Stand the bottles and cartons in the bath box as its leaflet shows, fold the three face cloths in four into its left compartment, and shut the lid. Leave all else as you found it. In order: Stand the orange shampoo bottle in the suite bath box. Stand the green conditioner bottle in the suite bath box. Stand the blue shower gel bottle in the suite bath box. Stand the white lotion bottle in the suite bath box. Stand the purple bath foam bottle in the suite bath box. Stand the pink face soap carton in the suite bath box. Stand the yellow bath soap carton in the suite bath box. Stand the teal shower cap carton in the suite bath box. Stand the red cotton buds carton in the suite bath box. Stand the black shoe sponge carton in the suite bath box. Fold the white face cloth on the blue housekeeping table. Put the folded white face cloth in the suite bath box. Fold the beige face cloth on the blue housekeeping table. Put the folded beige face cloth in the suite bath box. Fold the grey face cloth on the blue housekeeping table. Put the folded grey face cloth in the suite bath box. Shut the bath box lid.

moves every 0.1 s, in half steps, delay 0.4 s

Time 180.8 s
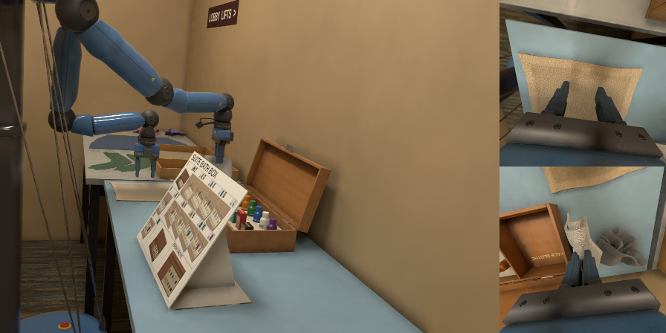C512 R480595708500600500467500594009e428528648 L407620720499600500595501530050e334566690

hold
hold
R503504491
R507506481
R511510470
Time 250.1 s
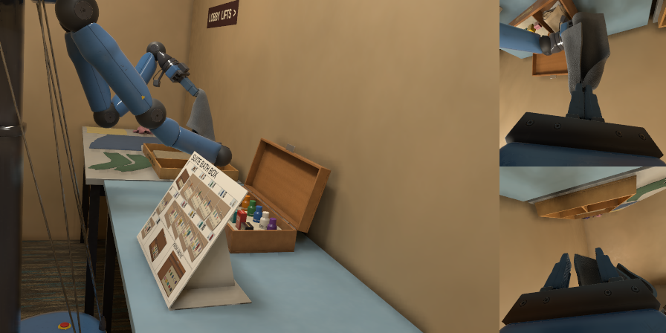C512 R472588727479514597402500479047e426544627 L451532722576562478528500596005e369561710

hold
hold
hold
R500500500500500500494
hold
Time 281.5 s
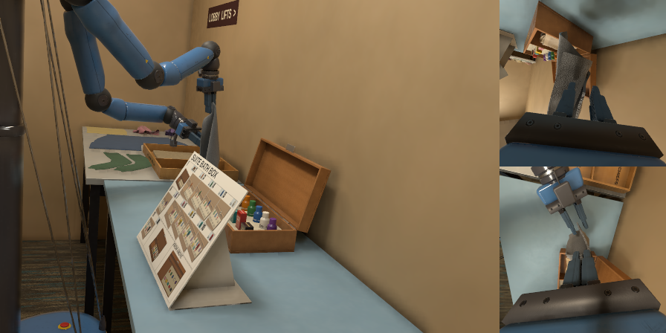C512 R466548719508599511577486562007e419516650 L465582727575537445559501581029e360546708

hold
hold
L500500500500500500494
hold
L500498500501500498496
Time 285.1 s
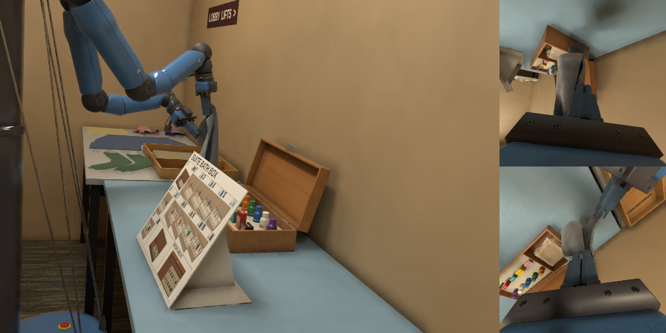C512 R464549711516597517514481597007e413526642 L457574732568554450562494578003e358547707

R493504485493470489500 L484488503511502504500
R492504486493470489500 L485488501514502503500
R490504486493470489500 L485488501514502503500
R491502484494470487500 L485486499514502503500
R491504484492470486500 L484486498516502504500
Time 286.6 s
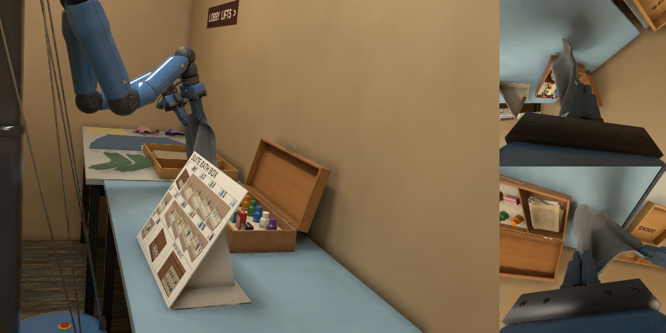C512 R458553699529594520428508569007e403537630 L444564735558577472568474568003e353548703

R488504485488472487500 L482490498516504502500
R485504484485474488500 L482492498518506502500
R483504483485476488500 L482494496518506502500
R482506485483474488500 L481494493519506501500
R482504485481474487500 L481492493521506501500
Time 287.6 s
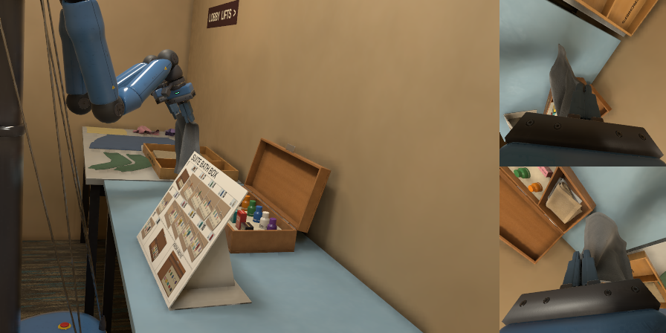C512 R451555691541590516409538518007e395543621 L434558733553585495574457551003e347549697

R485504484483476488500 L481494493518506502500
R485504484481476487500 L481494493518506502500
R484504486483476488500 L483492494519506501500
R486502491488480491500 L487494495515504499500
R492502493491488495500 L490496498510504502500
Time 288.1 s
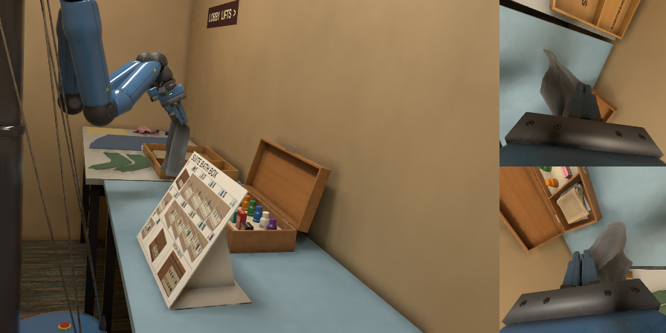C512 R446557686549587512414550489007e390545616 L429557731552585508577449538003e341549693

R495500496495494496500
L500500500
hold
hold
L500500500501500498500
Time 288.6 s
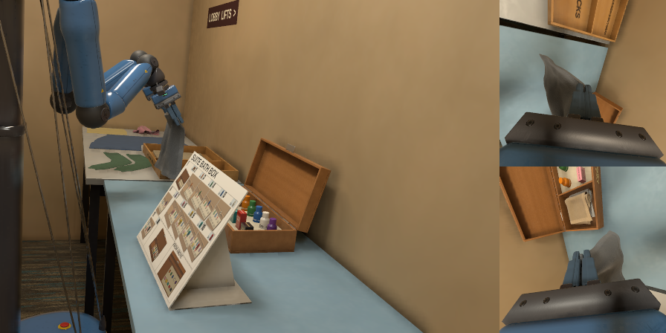C512 R443558683554584511422554469007e386547612 L425555730551584517579446528003e335549690

hold
L498498499
hold
hold
hold
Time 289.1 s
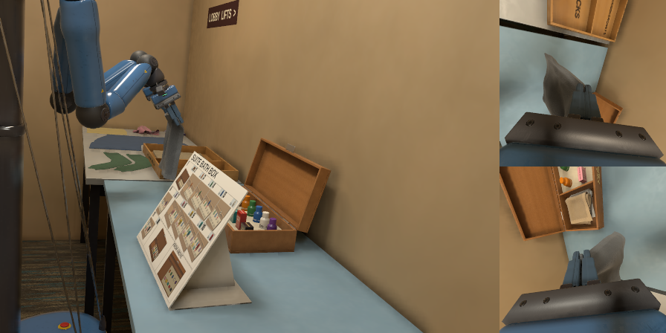C512 R443558683554583511423555468007e386547611 L425555730552584517579445528003e335549690

hold
hold
hold
hold
hold
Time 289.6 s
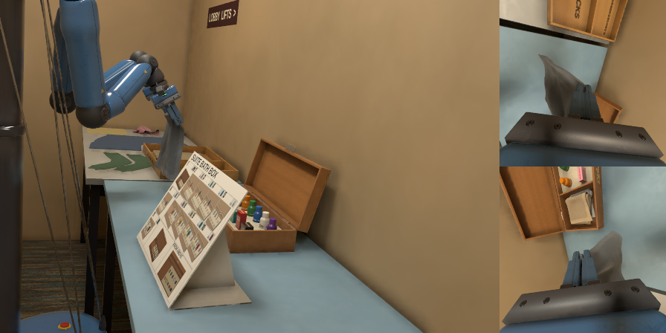C512 R443558683554583511423555468007e386547611 L425555730552584517579445528003e335549689

hold
hold
hold
hold
hold
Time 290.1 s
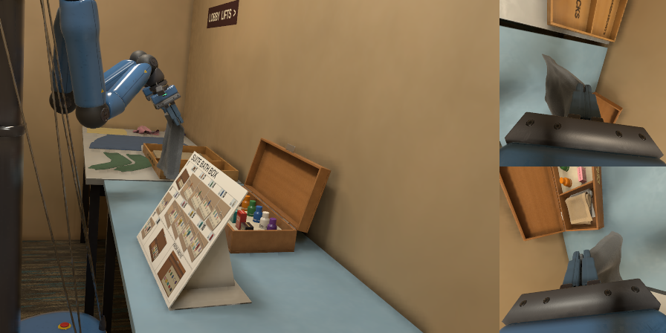C512 R443558683554583511423555468007e386547611 L425555730552584517579445528003e335549689

hold
hold
hold
hold
hold
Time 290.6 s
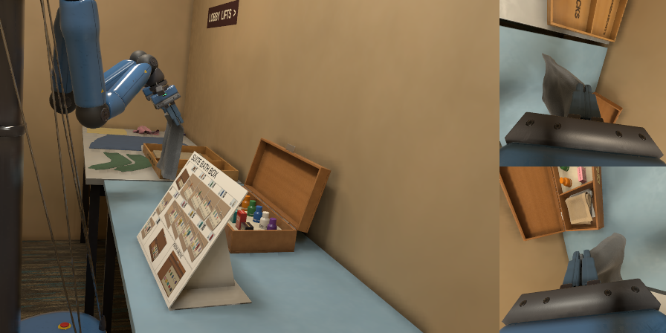C512 R443558683554583511423555468007e386547611 L425555730552584517579445528003e335549689

hold
hold
hold
hold
hold
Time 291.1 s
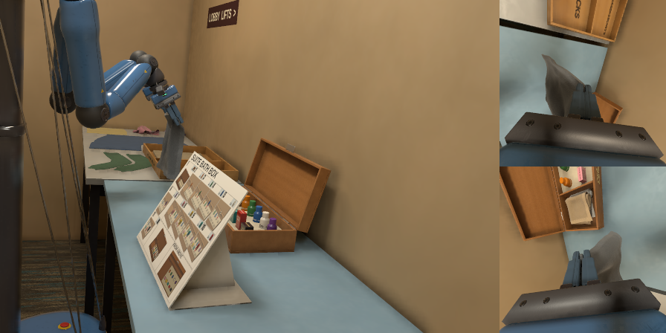C512 R443558683554583511423555468007e386547611 L425555730552584517579445528003e335549689

hold
hold
hold
hold
hold
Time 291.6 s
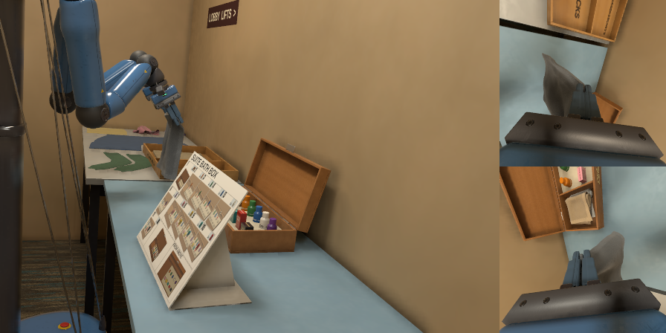C512 R443558683554583511423555468007e386547611 L425555730552584517579445528003e335549689

hold
hold
hold
hold
hold
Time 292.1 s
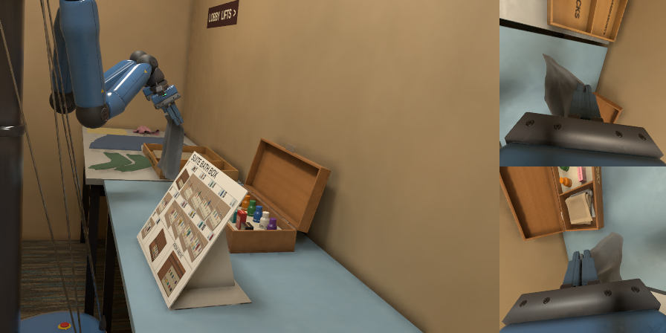C512 R443558683554583511423555468007e386547611 L425555730552584517579445528003e335549689

hold
hold
hold
hold
hold
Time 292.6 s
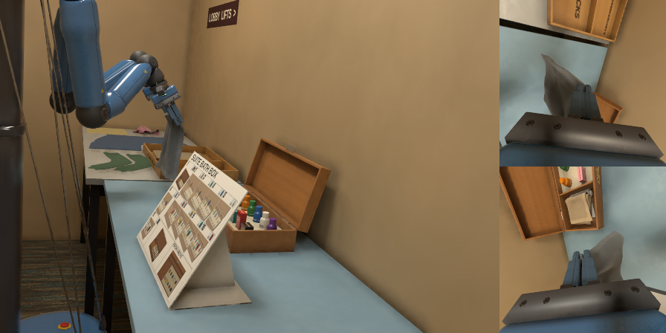C512 R443558683554583511423555468007e386547611 L425555730552584517579445528003e335549689

hold
hold
hold
hold
hold
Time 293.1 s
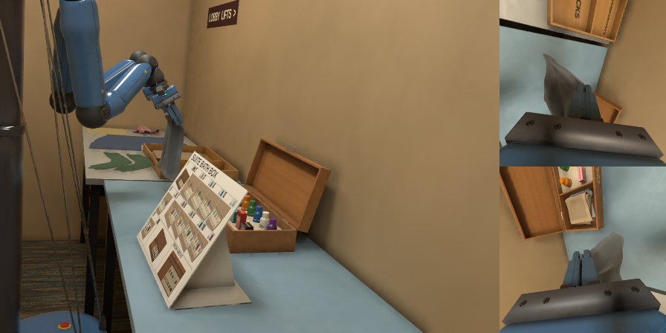C512 R443558683554583511423555468007e386547611 L425555730552584517579445528003e335549689

hold
hold
hold
hold
hold
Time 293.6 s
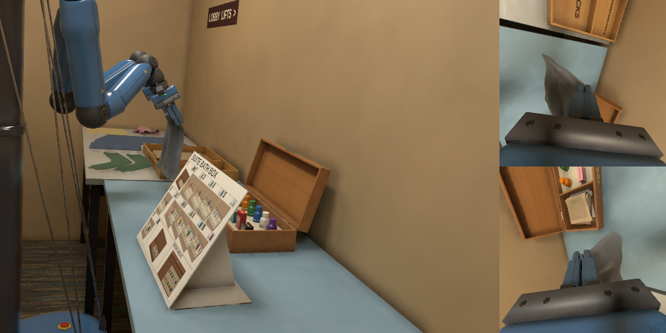C512 R443558683554583511423555468007e386547611 L425555730552584517579445528003e335549689

hold
hold
hold
hold
hold
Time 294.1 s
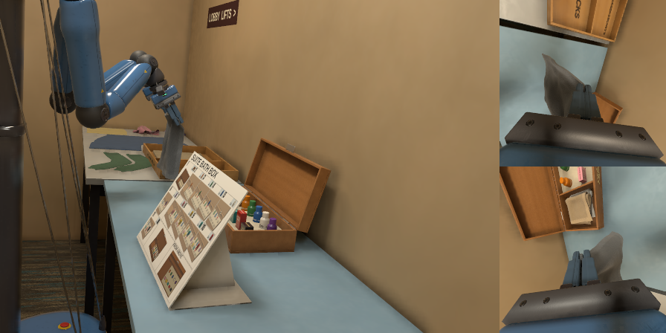C512 R443558683554583511423555468007e386547611 L425555730552584517579445528003e335549689

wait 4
R501508503497500503500 L501508504499500504500
R504518508496500505500 L502518511498500506500
R503526514494502506500 L504528518499500508500
R503532516490502509500 L501534522498500510500
R493532512490502509500 L493532519497500509500
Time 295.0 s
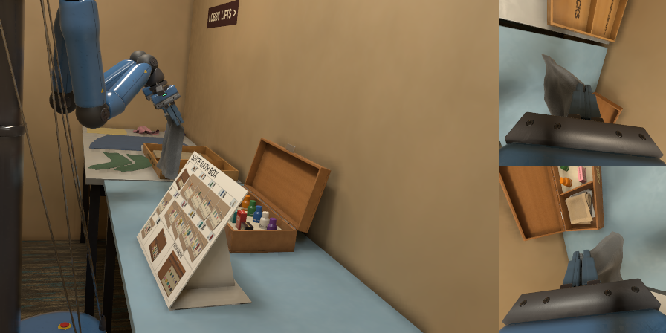C512 R443558683554583511423555468007e386547611 L425555730552584517579445528003e335549689

R486528508494500506500 L484528513497500509500
R478524503496500505500 L478524507497500508500
R475520499496502505500 L474520501498500506500
R475520499494500504500 L472520500500500506500
R477520500494500504500 L475520504
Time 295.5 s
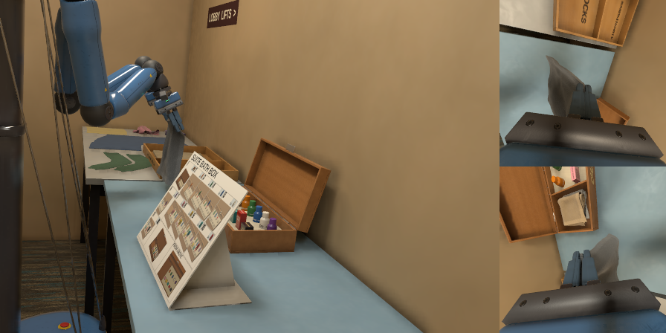C512 R443564686549587505419548466007e388546616 L425562734546588515583452529003e338549691

R485520501 L485522505499500504500
R494522504499500504500 L494522506499500504500
R505520504 L504518506
R515518505 L515518505
R521516508 L521516508
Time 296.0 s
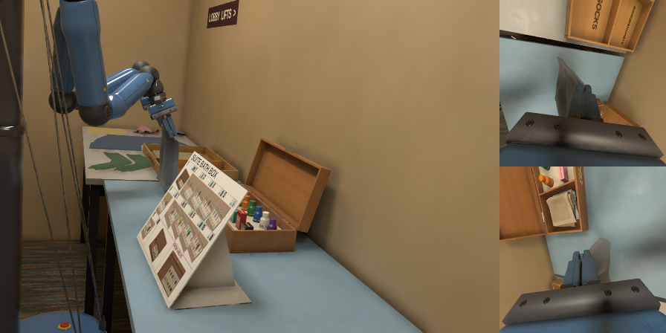C512 R437571687545589499417542464007e386546616 L418569736540591514586458530003e334549688

R524516509 L523516508
R526514510 L526516510
R528514510 L531514509
R531514509 L531514509
R531514509 L530514511
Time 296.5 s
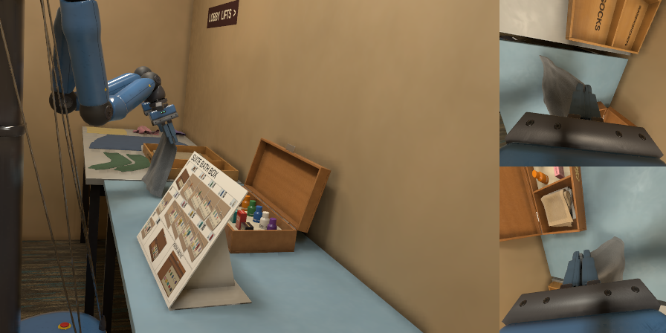C512 R439577689544590499416540463007e387545617 L420575738539591513586459530003e335549689

R530516511 L530516511
R530518511 L531518509
R531520509 L531520509
R533520510 L530520511
R530520511 L530522511
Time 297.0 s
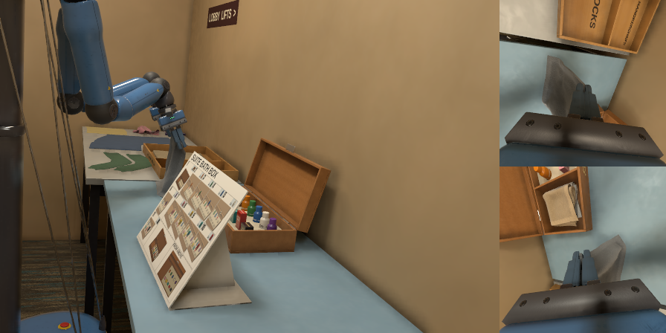C512 R447581691544590499416540463007e390544620 L428579741539591513586459530003e341549693

R530522511 L533522510
R530522511500500500500 L533522510
R530520511 L530520511
R528520510 L526520510
R527522508 L526520510
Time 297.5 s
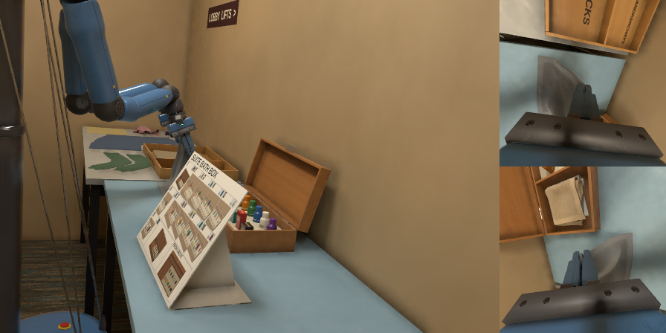C512 R456587694544590499416540463007e394542624 L437585744539591513586459530003e347549696

R526520510500500500500 L524522509
R524520509 L525520507
R525520507 L525522507
R525522507 L526522510
R524520509 L524522509
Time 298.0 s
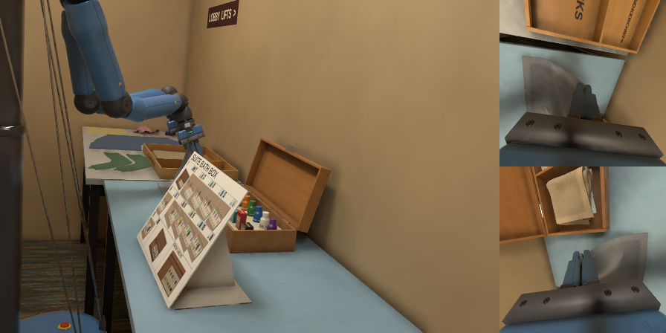C512 R463593697544590498416540463007e399539628 L445591746539591513586459530003e354548700

R523520508 L524518509
R519516507 L519514507
R513510505 L513510505
R506504502 L506506500
hold
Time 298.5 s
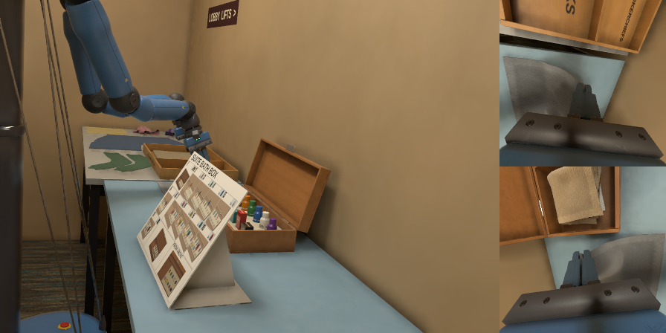C512 R471600700544590498416540463007e404535633 L453598749539591513586459530003e360547703

L498498499
hold
hold
hold
R494500498 L494500498
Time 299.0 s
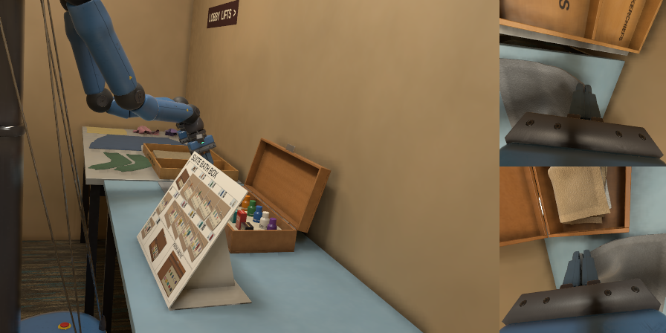C512 R475602701544590498416540463007e407533636 L456600750539591513586459530003e363546704

R487502495501500498500 L484502496501500498500
R477504492504500495500 L475504493501500496500
R471502487506498496500 L467506490502500494500
R467502486506498496500 L465504490502500494500
R466506488504500495500 L465506490502500494500
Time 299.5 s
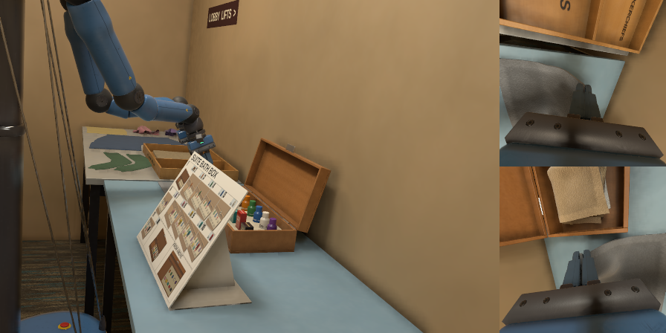C512 R474603701544590498416540463007e406533636 L455600750539591513586459530003e362546704

R468510488504500495500 L467512490502500494500
R472512490504498495500 L467516490502500494500
R472516490502498494500 L469516491502500494500
R472518490502500494500 L470518489502500494500
R470518489502500494500 L470518489502500494500
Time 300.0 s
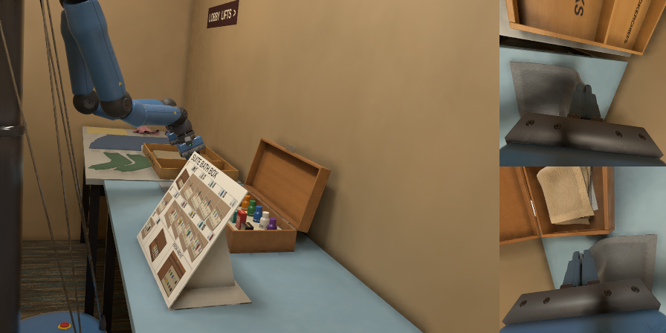C512 R466604698548588502418545465007e399539628 L447602748543589515584454529003e353549699

R470516489502500494500 L470518489502500494500
R472516490501500496500 L470518489502500494500
R473516492501498496500 L471518492502500494500
R476518491501498496500 L475520493502500494500
R479520492501500496500 L477522492
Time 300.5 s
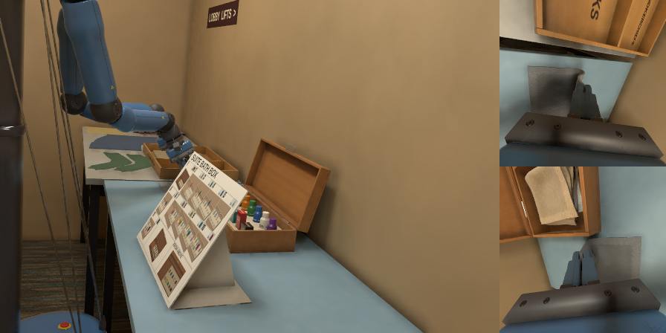C512 R457609695553585505421551465007e393543621 L438607745548586516581449528003e343549694

R481522493501500496500 L481522493501500496500
R483522494 L483524494
R485520495501500498500 L483524494501500498500
R485520495501498496500 L485524495501500496500
R485522495 L483524494
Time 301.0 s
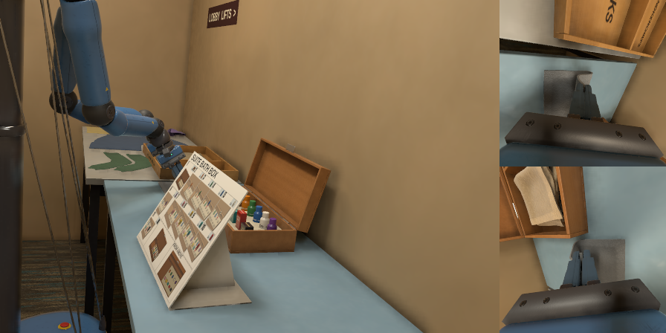C512 R451613692556583507423554465007e389545617 L431612742552584518579445528003e335549689

R485522495501500498500 L483524494501500498500
R485520495501500496500 L485522495501500496500
R485520495 L485520495
R489516496 L487516495
R492510497 L491512497501500498500
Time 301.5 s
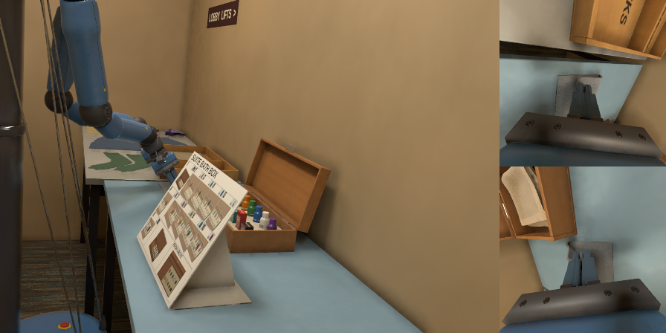C512 R447619691558581508425557465007e387546615 L426619741554582518578443527003e332549686

R496504499 L496506499
hold
hold
hold
hold
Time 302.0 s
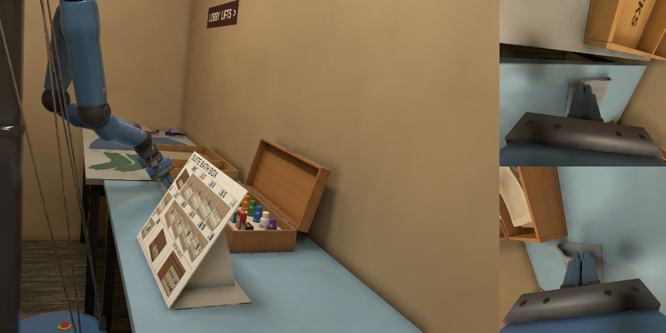C512 R443624690559580508426558466007e386546615 L423624739556581519576441527003e330548684

R500500500501500498500
L502498501
hold
hold
hold
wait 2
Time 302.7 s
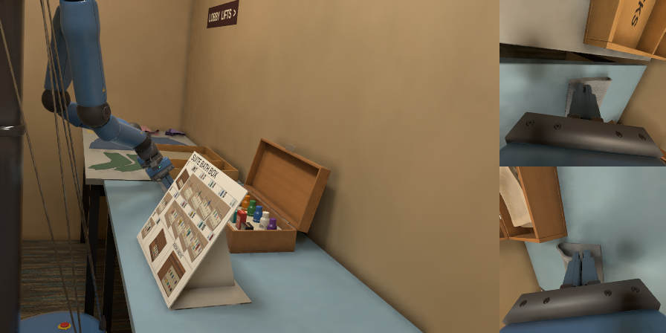C512 R443624690560580508426559466007e386546615 L423624739556581519576441527003e330548684

R500500500500500500516 L498500499500500500520
hold
hold
R500498500
hold
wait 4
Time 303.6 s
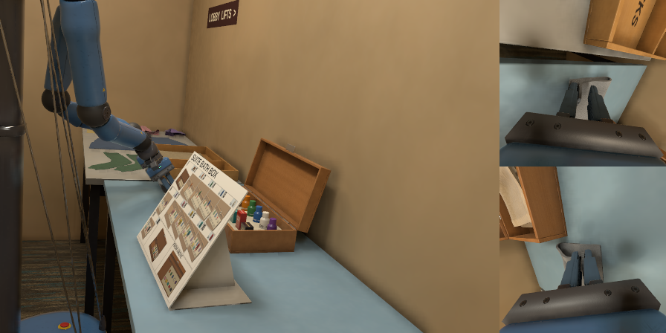C512 R443624690560580508426559466018e386546615 L423624739556581519576441527023e330548684

R498496499 L498496499
R494492500 L496492499
R490488498 L492486497
R486484497 L487482495
R484482496 L485480495
R486480497 L485480495
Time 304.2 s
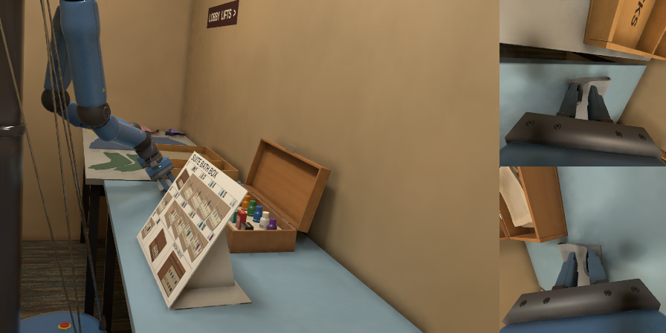C512 R443624690560580508426559466023e386546614 L423624739556581519576441527023e330548684

R487478500499502502500 L486480497499500502500
R489480502501506504505 L485478499499500504503
R494480506502514507500 L485476501498498506500
R498480512503522510510 L486474503497496508505
R501478515504528512500 L486472503497496509500
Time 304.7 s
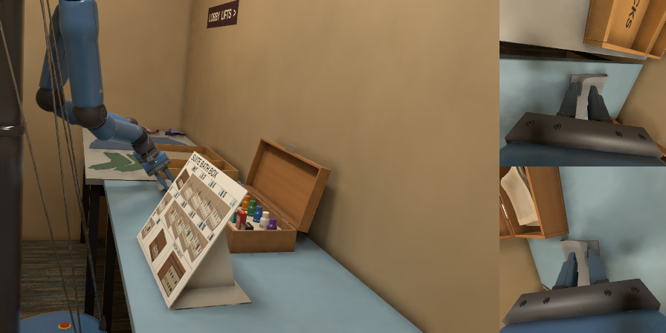C512 R440620689560580509426559466023e384547611 L420619738556581519576441527023e326547681

R503478516503530514510 L484472503496494511500
R503478516503528516500 L483472505496494511500
R500480517503528516504 L483472505496496511504
R500480517503530514500 L483472505496496511500
R501480515506530513503 L486472503494494511500
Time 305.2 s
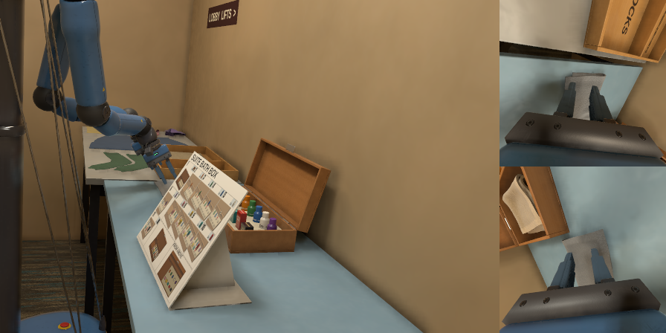C512 R438614691554584501418553480033e385546616 L415612739550584518579446530028e324547679

R500484517506530513500 L487474506494494511500
R502490518507530511500 L487478506497496509504
R502496518509528510500 L488482504497496508500
R502500518510528508504 L490486505498496506500
R501500520511530506500 L492486504498496506500
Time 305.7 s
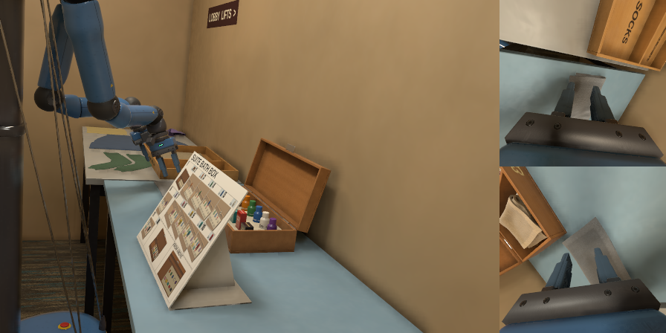C512 R438608696541591491409541506044e390542626 L411605740540590517582457536032e325547680

R501502520511530506500 L492486504496494505503
R501502520511530506500 L490486505496494505500
R503502520511530506504 L490486505498496506500
R503502520511530506500 L492486505498496506500
R503502520511530506500 L492486505496494505503
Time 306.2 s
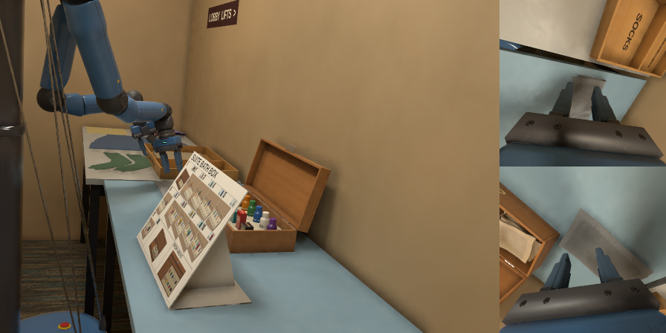C512 R439607702529595489413531538048e394538634 L408599741533593515584464542039e327547681

R501502520511530506500 L490486505496494505500
R501502520511530506504 L490486503498496506500
R503500522511528506500 L490486503498496506500
R503500520511528506500 L490488503498496506503
R503502520511528506500 L490488505496496505500
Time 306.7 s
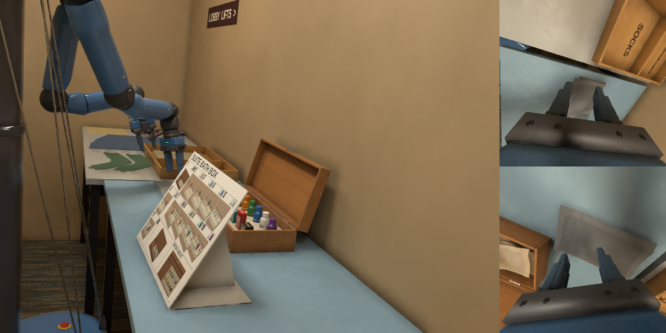C512 R440608707520598491427521565052e398533640 L405595743527595514583469547042e329548682

R501502520511530506504 L492486505496494505500
R503500520511530506500 L492486505498494506500
R503502520511528506500 L490486503498496506500
R502500518509524503500 L492488504499496504500
R502500513508518503500 L495492502499498504503
